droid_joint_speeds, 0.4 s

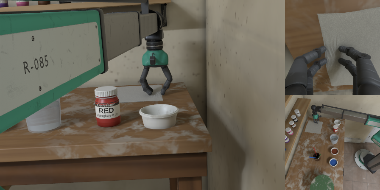R joints -34 264 263 0 -90 -95, 888 559 875, 0 1 -100, -62 78 1, 30, tips 18 -23 146, 18 23 146, -18 23 146, -18 -23 146. Torso joints 789. Camera 48 -253 1162, 66 70 -25, 71 -70 -6

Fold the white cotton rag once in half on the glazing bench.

[0.00, 0.000, 0.001, -0.01, 0.00, -0.01, 0.93, 0.000, 0.012, 0.000, 0.000, -0.005, -0.002, 0.000, -0.007, -0.002, 0.000, 0.008, 0.000, 0.000]
